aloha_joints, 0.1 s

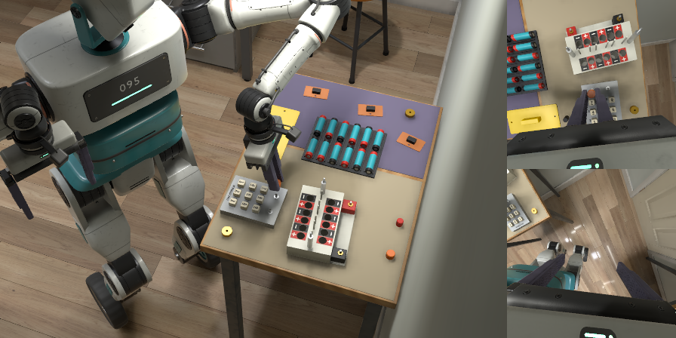R joints 128 63 -84 131 -49 107 -105, 259 -240 293, 0 0 -100, 0 -100 0, 128. L joints 116 48 -121 130 85 -75 114, 381 218 88, 17 11 -98, 56 -83 0, 18. Torso joints 349. Base. Camera 1114 -363 1384, -49 35 -80, 59 80 -2
[2.016, 0.845, -2.107, 2.278, 1.477, -1.314, 1.986, 0.14, 2.233, 1.105, -1.459, 2.287, -0.858, 1.872, -1.829, 1.00, 0.349, 0.000, 0.000, 0.000]

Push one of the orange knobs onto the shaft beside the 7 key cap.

[2.008, 0.843, -2.111, 2.276, 1.466, -1.309, 1.990, 0.00, 2.233, 1.105, -1.459, 2.287, -0.858, 1.872, -1.829, 1.00, 0.349, 0.000, 0.000, 0.000]
